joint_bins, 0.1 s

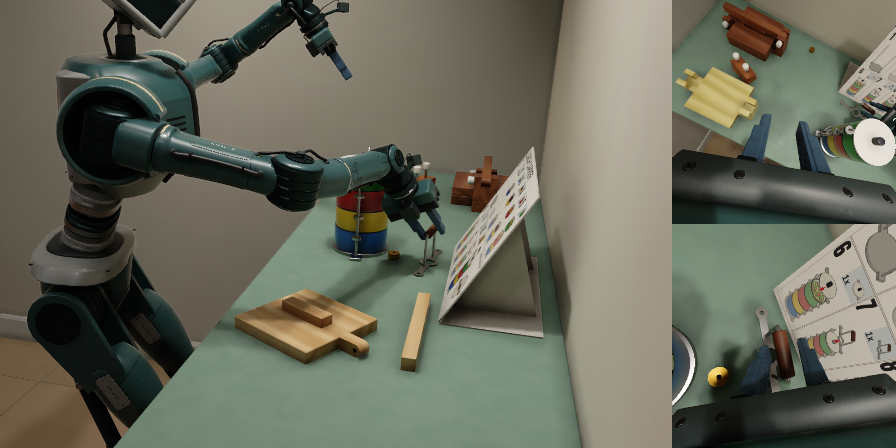R joints 78 10 -87 67 -125 54 -6, 650 34 75, 56 28 -78, 81 -39 44, 34. L joints 101 74 -64 107 -96 94 32, 475 380 358, 60 0 -80, 0 -100 0, 32. Torso joints 388. Base. Camera 348 -1437 590, 6 94 -32, 100 -5 4

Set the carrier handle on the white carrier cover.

128 128 128 128 128 128 128 0 128 128 128 128 128 128 128 75 128 128 128 128
